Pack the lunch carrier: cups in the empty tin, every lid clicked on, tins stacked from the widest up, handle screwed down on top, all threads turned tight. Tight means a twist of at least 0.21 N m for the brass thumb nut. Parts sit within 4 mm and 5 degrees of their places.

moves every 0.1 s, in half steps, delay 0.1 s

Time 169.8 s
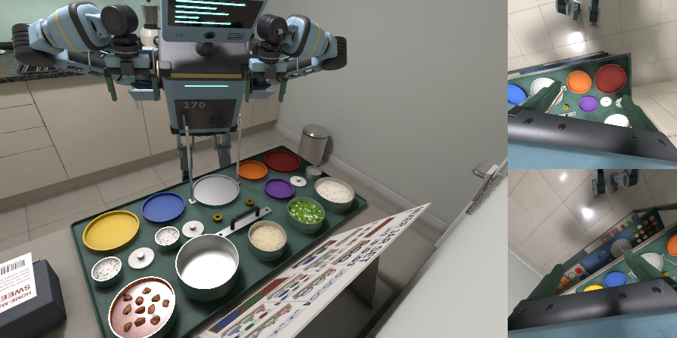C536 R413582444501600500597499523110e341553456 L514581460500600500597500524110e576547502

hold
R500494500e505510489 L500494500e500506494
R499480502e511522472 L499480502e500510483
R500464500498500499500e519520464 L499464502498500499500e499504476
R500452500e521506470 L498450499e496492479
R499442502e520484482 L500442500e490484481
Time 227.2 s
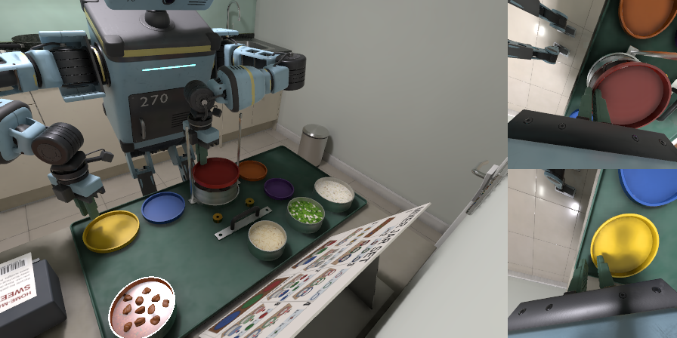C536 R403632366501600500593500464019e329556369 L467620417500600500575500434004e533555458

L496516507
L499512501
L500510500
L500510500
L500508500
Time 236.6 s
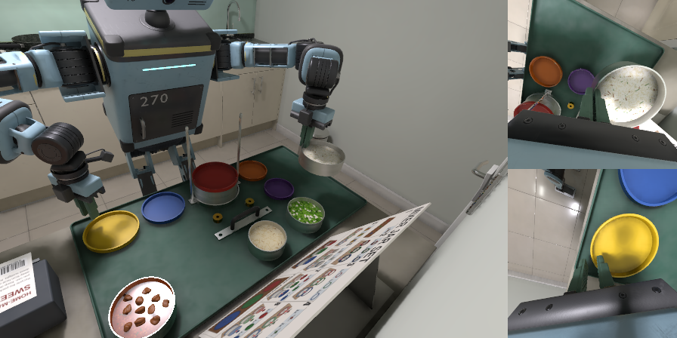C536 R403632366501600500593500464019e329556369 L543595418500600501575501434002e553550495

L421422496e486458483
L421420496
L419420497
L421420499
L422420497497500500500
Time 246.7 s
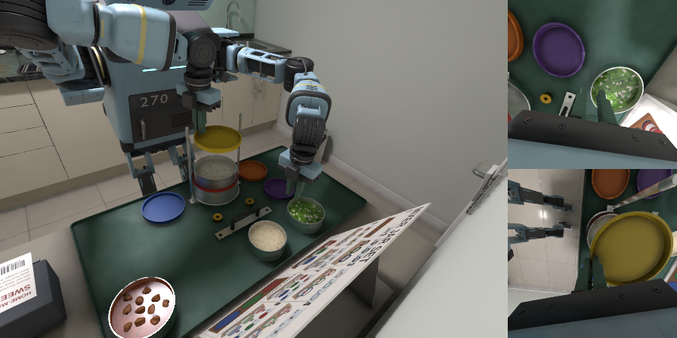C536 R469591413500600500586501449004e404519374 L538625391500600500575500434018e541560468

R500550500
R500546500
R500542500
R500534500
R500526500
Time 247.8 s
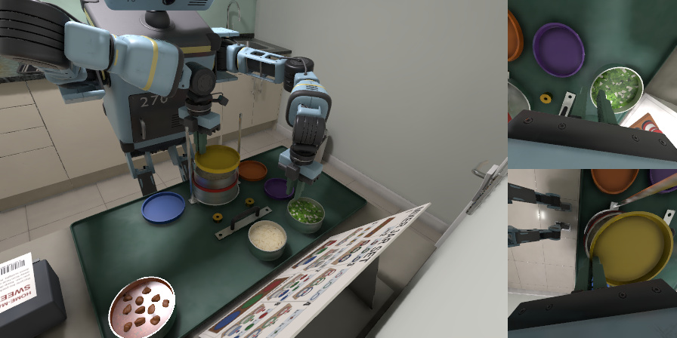C536 R469607413500600500585500448004e408526372 L538625391500600500575500434018e541560468

R491526511
R493522510
R494518506
R499512501
R500510500
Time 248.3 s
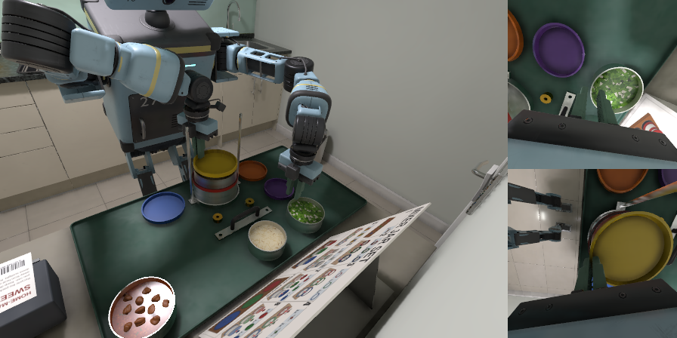C536 R467613415501600500585499448004e410528372 L538625391500600500575500434018e541560468

R500508500
R500508500
R500506500500500500512
hold
hold
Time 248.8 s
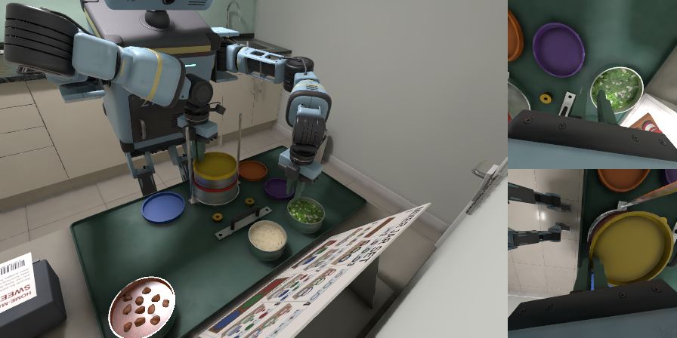C536 R467615415501600500585500448014e410529371 L538625391500600500575500434018e541560468

hold
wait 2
R500478500
R501460499499500499500
R510468493494500494500
R519488488489500491500
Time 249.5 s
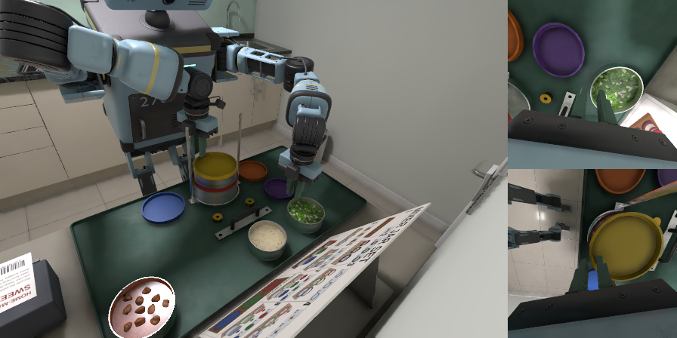C536 R467609415502600500585498448016e409527372 L538625391500600500575500434018e541560468

R529496484482502487500
R533496479479502484484e515472524
R531500481479500484500e517478523
R531504481480500486500e518486519 L500500500
R530508482482500487500
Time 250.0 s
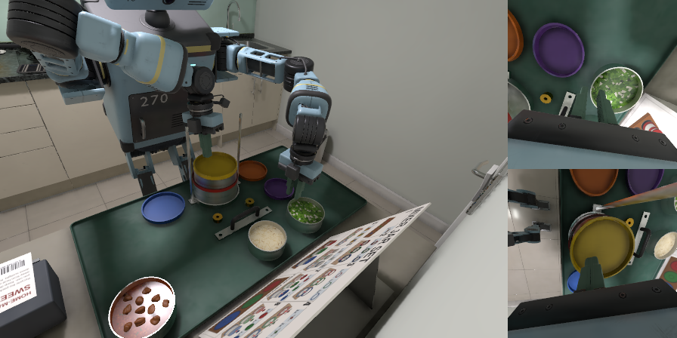C536 R475609410514598483584479449000e412522376 L538625391500600500575500434018e541559468

R530506482483500486500
R520510486485500487500
R510510490486498488500
R506510494490498493500
R503508497493500496500
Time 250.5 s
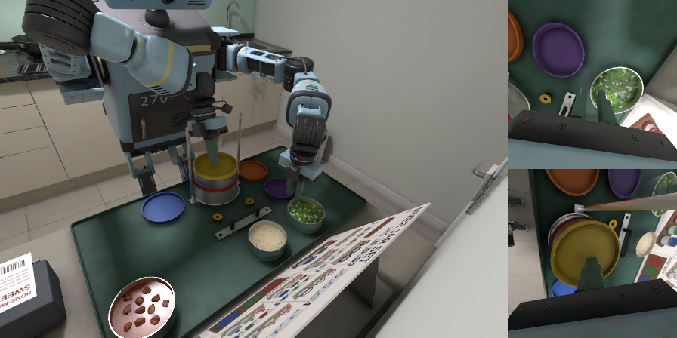C536 R481611406525592469581463454000e416521380 L538625391500600500575500434018e541559468

R501512499
R500518500
R500520500
R497518500
R497524500
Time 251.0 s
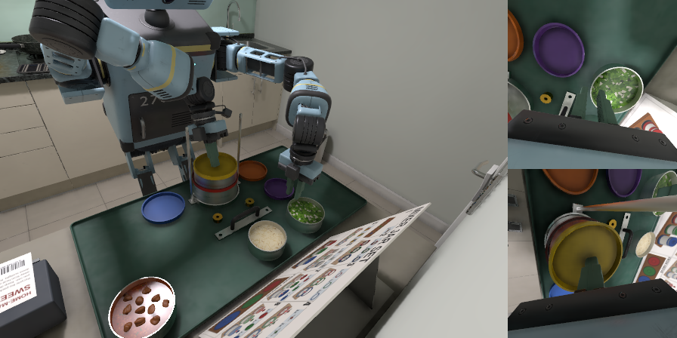C536 R481614406527591467580460455000e418522381 L538624391500600500575500434018e541559468

R496530499e510510502
R496532499
hold
hold
hold
R497510500
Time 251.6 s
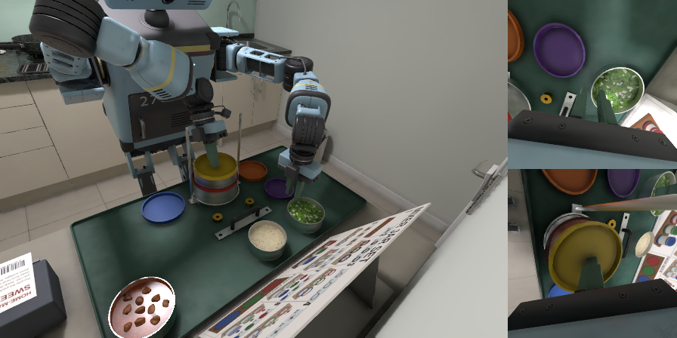C536 R481614406528590466579459455000e419522381 L538625391500600500575500434018e541560468

R497490500
R497474500
R500458500
R501442501
R501426499
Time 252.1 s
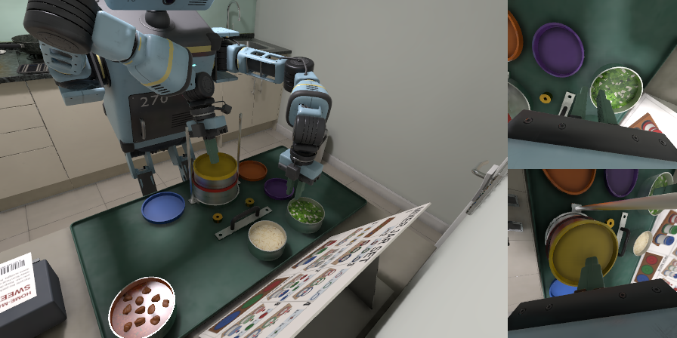C536 R481609406526591467580461455000e416519381 L538624391500600500575500434018e541559468

R501408499500500500500e462454512
R500396500
R501392501
R500392497e465476501
R493402481501502501500e463494485
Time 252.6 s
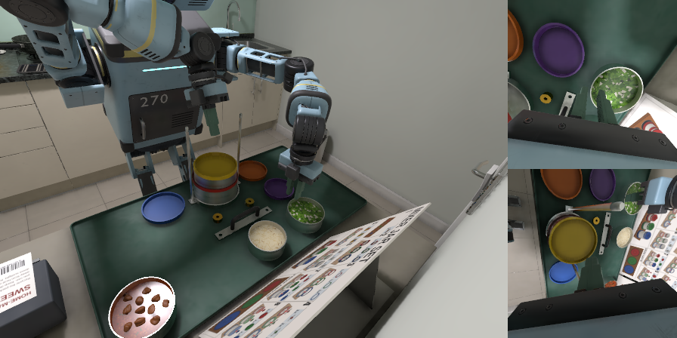C536 R481584406526591467580460455000e406508383 L538624391500600500575500434018e541560468

R485418462503502503518
R474454433507504507500
R465482412510506507500
R459506400511508509500
R459516400511508509500
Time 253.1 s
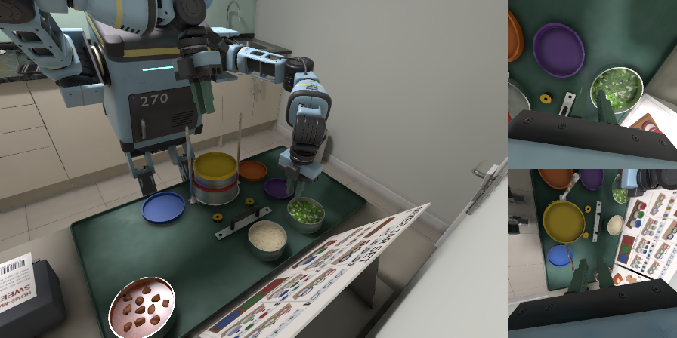C536 R475567393522593471580466451018e393510376 L538625391500600500575500434018e541560468

R461530405511506509500e452536465
R463542410511506509500e462538470
R466552416510506507500e468544470
R469564419508504506500e471544473
R470570423508504506500
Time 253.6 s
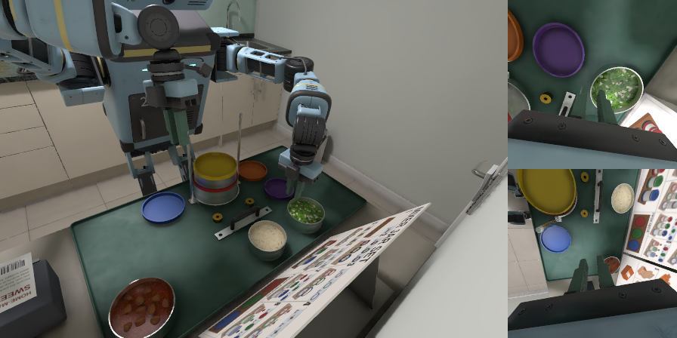C536 R465575368513597481579478443018e381521367 L538625391500600500575500434018e541560468

R469572425508504506500
R470572426508504506500
R470572426508504506500
R470572426508504506500
R470572426508504506500
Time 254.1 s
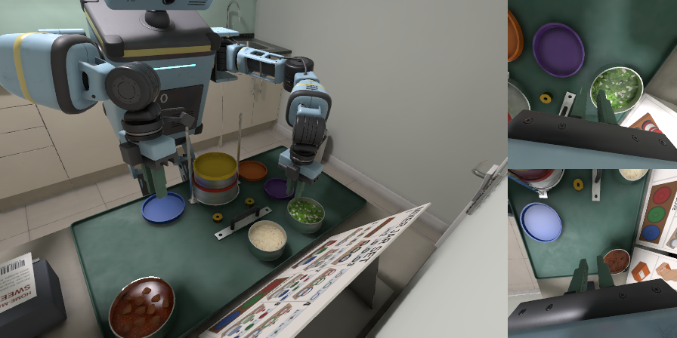C536 R456595347507599488578487439018e376533361 L538625391500600500575500434018e541560468

R472572427510504504500
R472572427510504504500e507540490
R472574427507504504500e514538492
R473572432507504504500
R480564447506504503500
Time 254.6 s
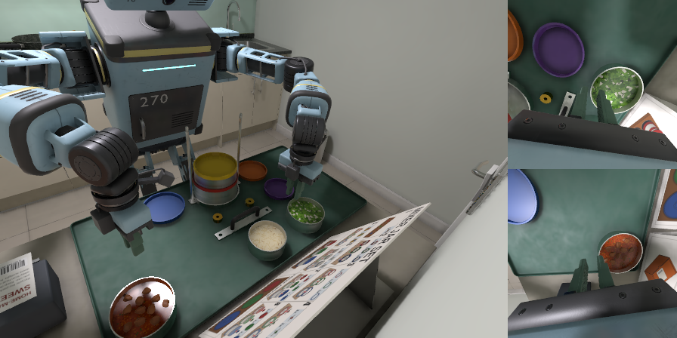C536 R448615327502600497576497435018e377545357 L538625391500600500575500434018e541560468

R488554467503502503500
R495530486
hold
R500500500
hold
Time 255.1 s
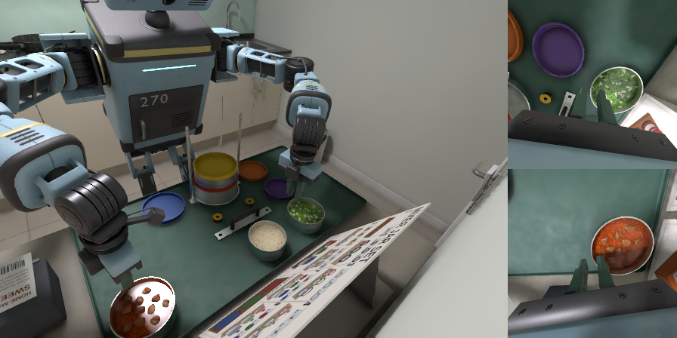C536 R445626319500600500575500434018e380552357 L538625391500600500575500434018e541560468

hold
hold
R501514501
R501528501
R501536501
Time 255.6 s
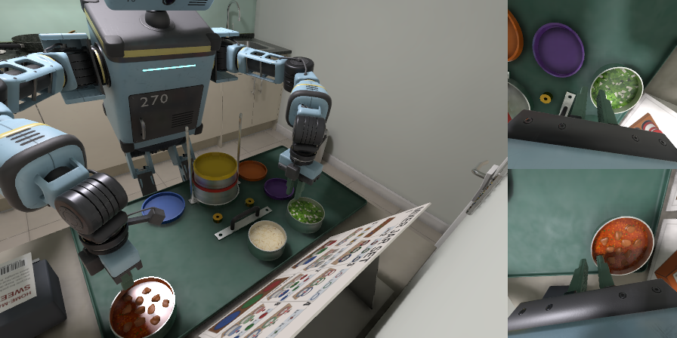C536 R445627319500600500575500434018e380553356 L538625391500600500575500434018e541560468

R500532500
R500522500
R500510500
hold
hold
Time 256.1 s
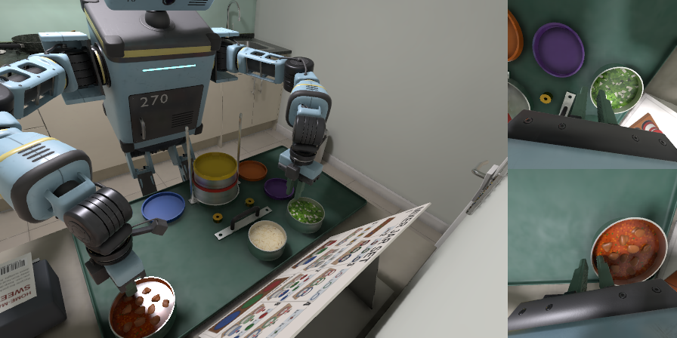C536 R445634319500600500575500434018e381556356 L538625391500600500575500434018e541560468

R500500500500500500482
hold
hold
hold
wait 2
R500468500
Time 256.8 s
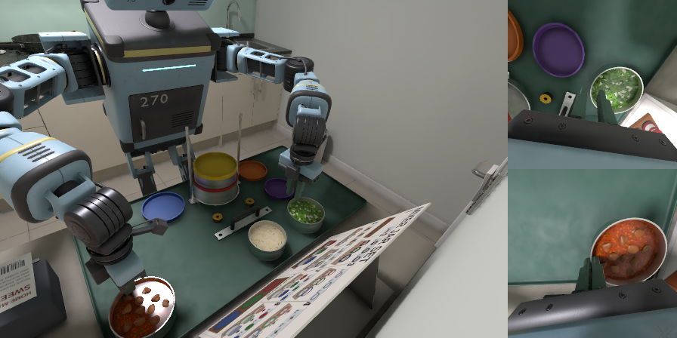C536 R445634319500600500575500434003e381556356 L538625391500600500575500434018e541560468

R500432500
R501402499
R500394500e491448506
R501390499e494446508
R501390499e497452508
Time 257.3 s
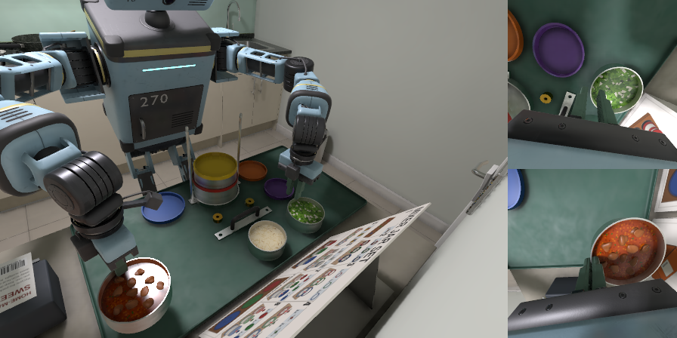C536 R445613319500600500575501434003e379548357 L538624391500600500575500434018e541560468

R500392500e498454510
R500392500e503454511
R501392499e510456513
R501392499e511460514
R503394500e515456519
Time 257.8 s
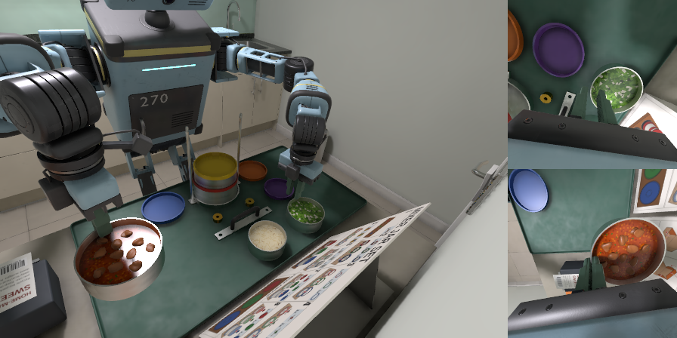C536 R445584319500600501575501434003e380535360 L538624391500600500575500434018e541560468

R500396500
R500404500
R500416500
R503434503
R504452510
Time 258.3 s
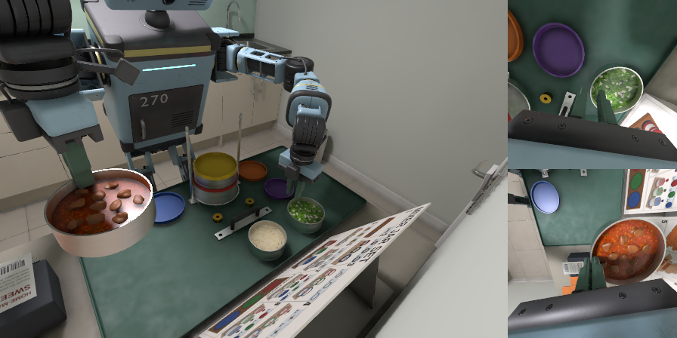C536 R445559320500600501575501434003e386525365 L538625391500600500575500434018e541560468

R511472540
R517488572
R522496595
R525498607
R526498611e480476511
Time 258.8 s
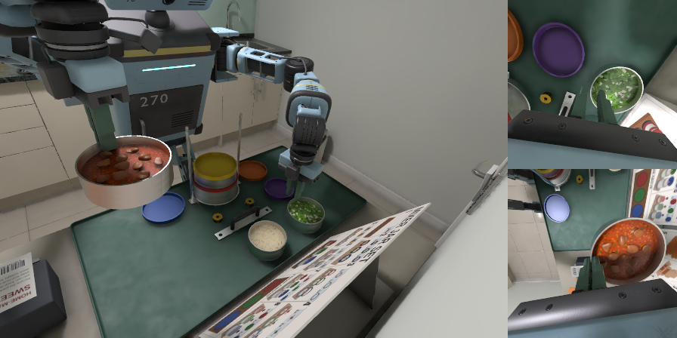C536 R449555336500600500575500434003e383521367 L538625391500600500575500434018e541560468

R528498609
R528498609
R528500609
R526498608
R526498608e519474520
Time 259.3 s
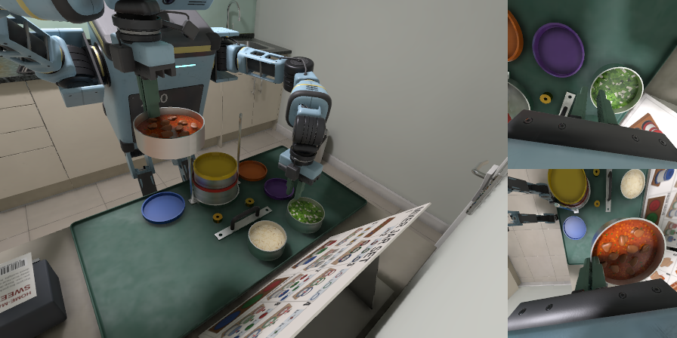C536 R457554365500600500575500434003e381515370 L538625391500600500575500434018e541560468

R528498609e526470524
R526498608e531472526
R524498597e531476526
R520500584
R516498565
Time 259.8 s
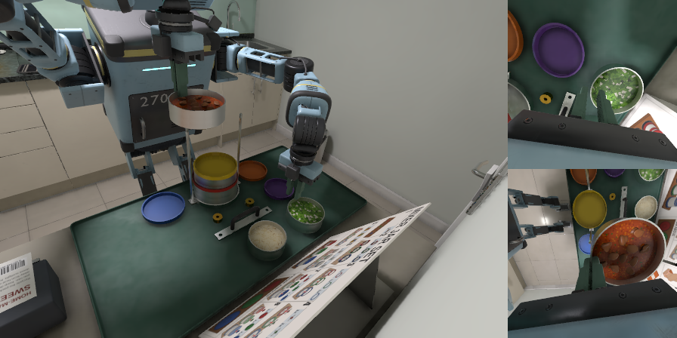C536 R464555393500600500575501434003e388509376 L538625391500600500575500434018e541560468

R513496548
R511498540
R511498540
R511498543499500499500e521496510
R511498543e525506503
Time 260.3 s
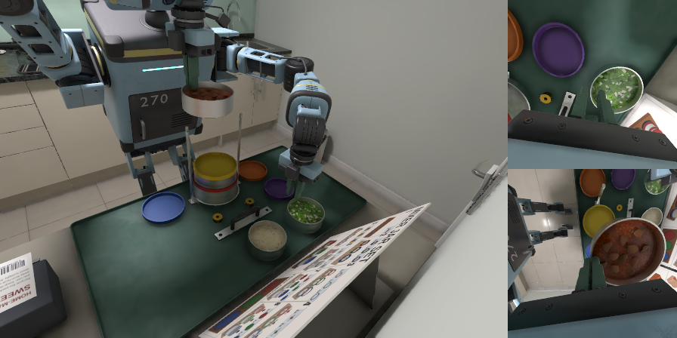C536 R467554406500600501575501434003e394506380 L538625391500600500575500434018e541560468

R511500540
R511504537
R508516528
R504532518
R501544507
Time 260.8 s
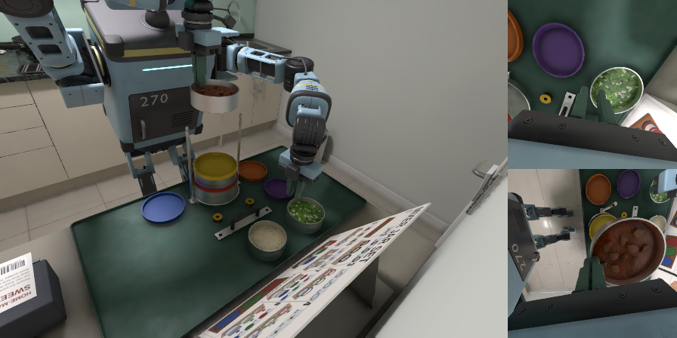C536 R470557416500600500575500434003e400506382 L538625391500600500575500434018e541560468

R500548500
R499550499
R500550500e506512492
R499548501e506510494
R499548501e506514492
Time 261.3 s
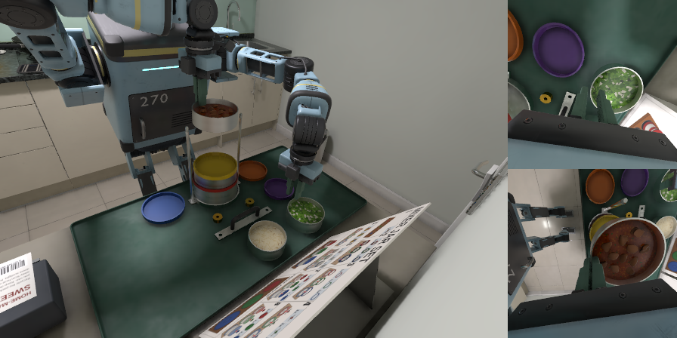C536 R470571416500600500575500434003e402511379 L538624391500600500575500434018e541559468

R500550500e509516492
R501548499e509516492
R500548500e510516493
R499548501e510516493
R499548501e511516495
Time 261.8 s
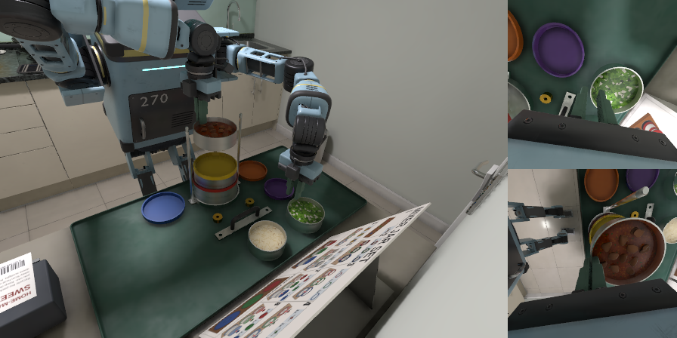C536 R470585416500600500575500434003e405515377 L538625391500600500575500434018e541560468

R500548500e513516496
R500546500e511518495
R500540500e511514497
R500532500
R500524500
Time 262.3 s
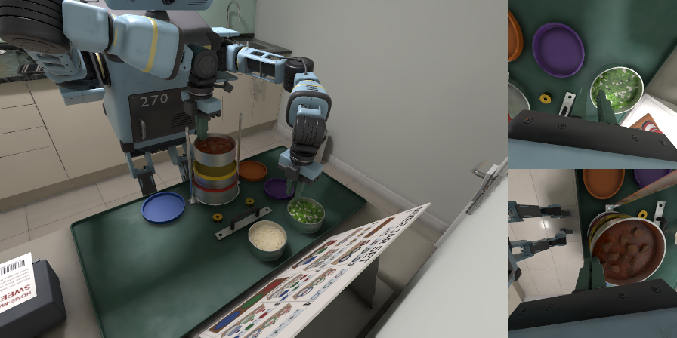C536 R470598416500600500575500434003e408520375 L538625391500600500575500434018e541560468

R500514500
hold
hold
hold
R500510500499500496500
R501522501
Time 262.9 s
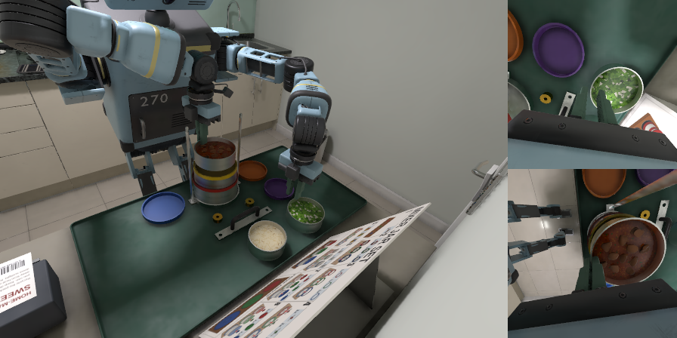C536 R470600416500600500575500434003e409522375 L538625391500600500575500434018e541560468

R501528501
R500524500499500499500
R500518500
R500514500
hold
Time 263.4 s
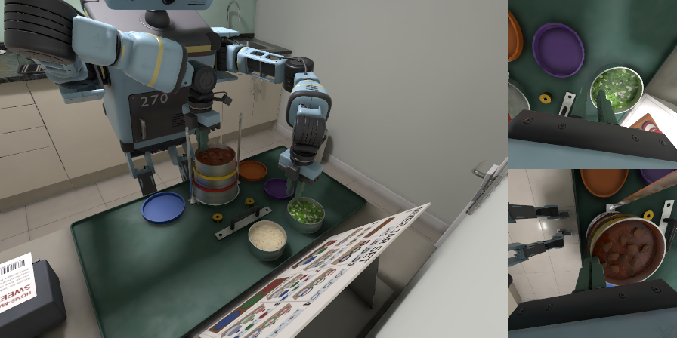C536 R470607417502600500575498434003e411524374 L538625391500600500575500434018e541560468

hold
hold
R500502500500500500516
hold
hold
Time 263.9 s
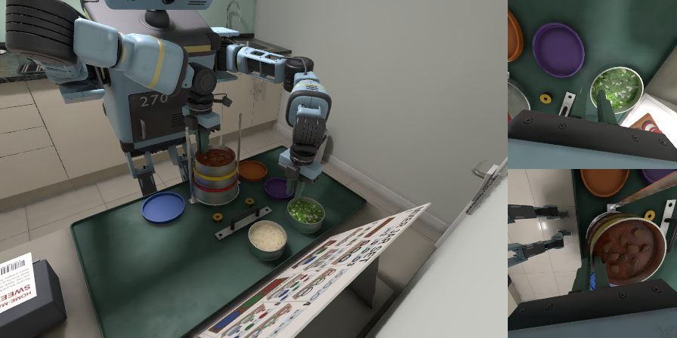C536 R470608417502600500575499434017e411525374 L538625391500600500575500434018e541560468

hold
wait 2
R500478500
R500454500
R497432491500502500500e474468505
R495420486500504500500e465464504
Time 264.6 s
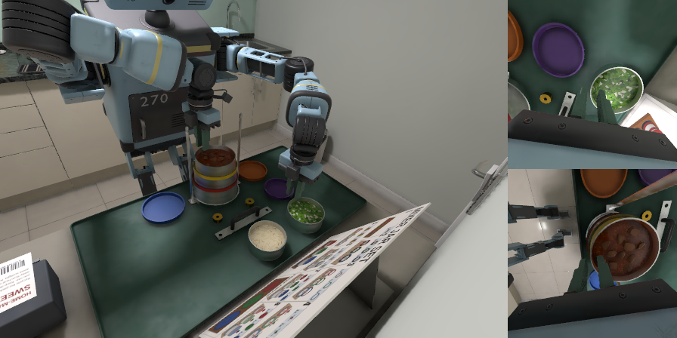C536 R470603417502600500575498434019e410523374 L538625391500600500575500434018e541560468

R492406477500506500500e459464504
R491398470500506503500e456464503
R488396462500508503500e453466503
R484402454500508500500e452472502
R477416439500508500500e448484495
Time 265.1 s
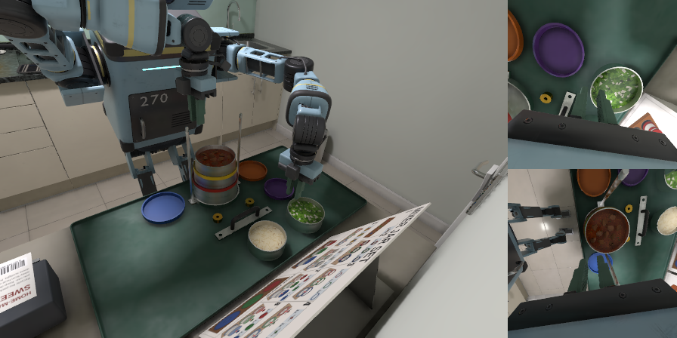C536 R467578410501600500571499430019e398513375 L538624391500600500575500434018e541559468

R472430422501510501500e445494489
R468458406500510503500e448506484
R464480399499508501500e448516478
R464504399500508500500e450526474
R465524403500508500500e457530475
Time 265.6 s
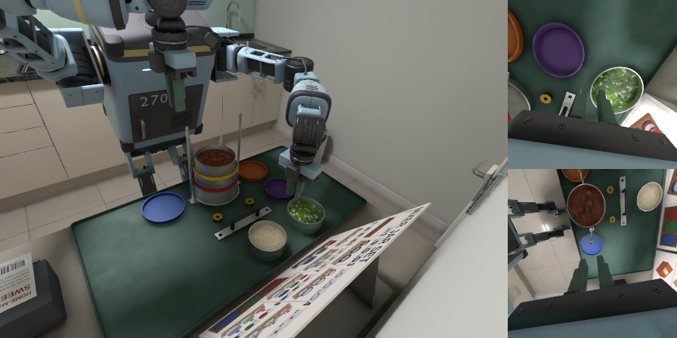C536 R459562388501600500565500424019e384513372 L538625391500600500575500434018e541560468

R474560427e471538475
R485590459499502501500e485542476
R495606483e498542477
R499610496e502542479
R499614501e509544480
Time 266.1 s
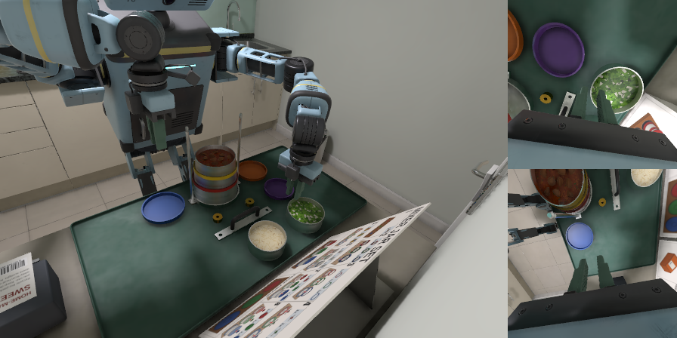C536 R453580372500600500562500422019e376523365 L538625391500600500575500434018e541560468

R500614503e512548480
R501610501501500499500e514546483
R500612500e516546485
R500612500
R500608503
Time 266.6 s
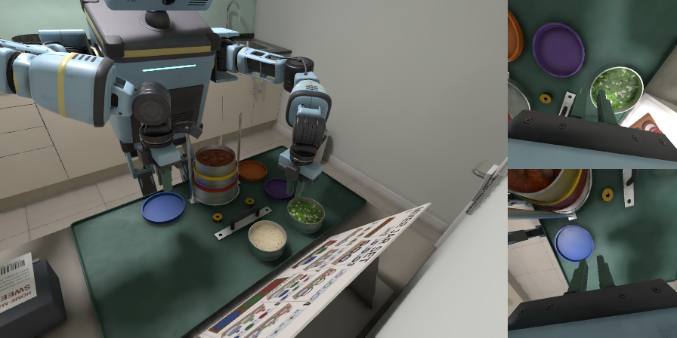C536 R453611372500600500562500422019e380535360 L538625391500600500575500434018e541560468

R500590503
R500568500
R499536499
R500512500
hold
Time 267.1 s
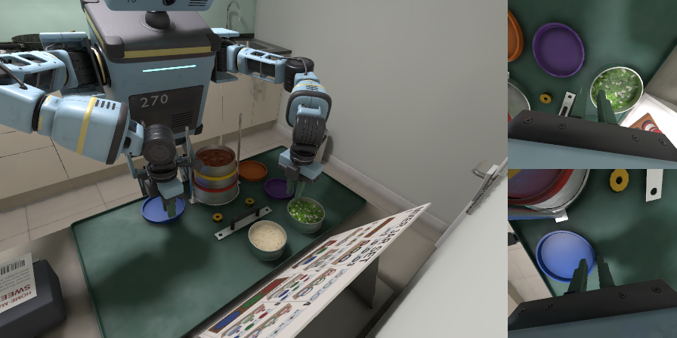C536 R453632372500600500562500422019e384546358 L538625391500600500575500434018e541560468

hold
R503516500
R504530501e511510500
R501534501e511512500
R500528500e508512500
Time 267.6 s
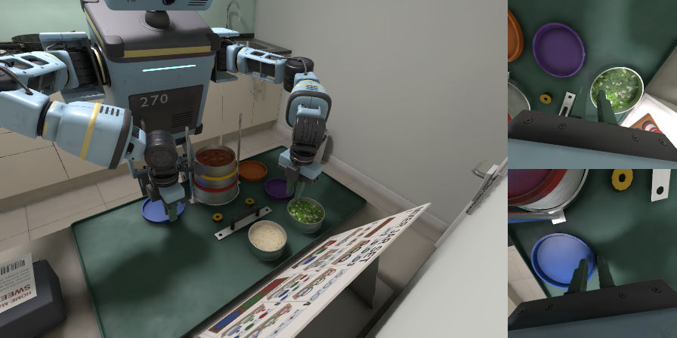C536 R454636372500600500562500422019e385548358 L538625391500600500575500434018e541560468

R499522501
R501508499
hold
hold
R500500500500500500482
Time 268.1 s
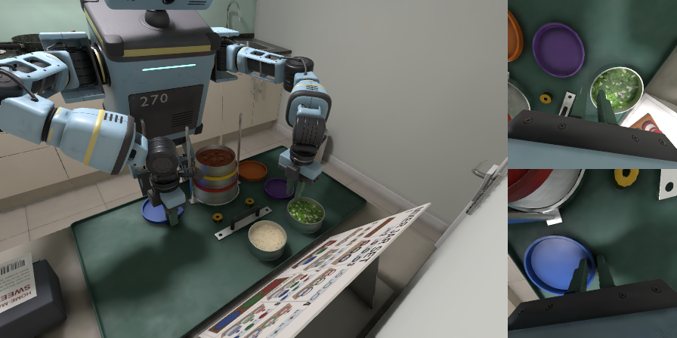C536 R454640372500600500562500422019e387550358 L538625391500600500575500434018e541560468

hold
hold
hold
hold
hold
R500468500
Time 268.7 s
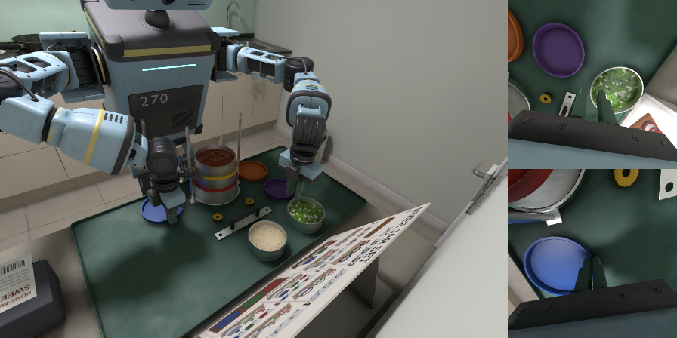C536 R454640372500600500562500422005e387550358 L538625391500600500575500434018e541560468

R500432500
R500406500
R499400501e477448508
R500394500e480446511
R501394499e483450511
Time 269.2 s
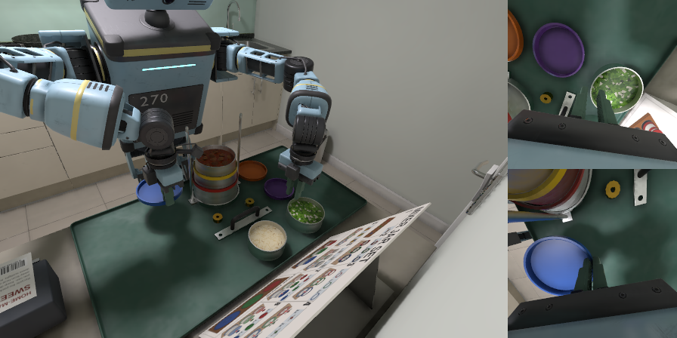C536 R454619372501600500562500422005e382541359 L538625391500600500575500434018e541559468

R500396500e484450515
R500396500
R500394500
R501392499
R501396499
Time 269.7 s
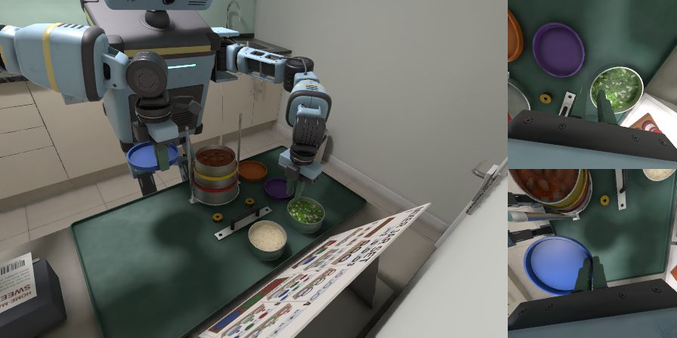C536 R454590372501600500562500422005e378528362 L538625391500600500575500434018e541560468

R501398499499500501500e500460520
R500406500e501460521
R500420500e502464520
R501440499
R506456503
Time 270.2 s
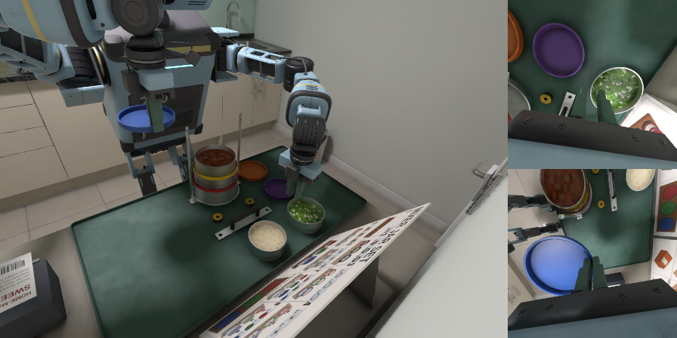C536 R454566372500600500562500422005e377518367 L538624391500600500575500434018e541560468

R520476514
R538488528
R557496542
R567498552
R573500555e574486528
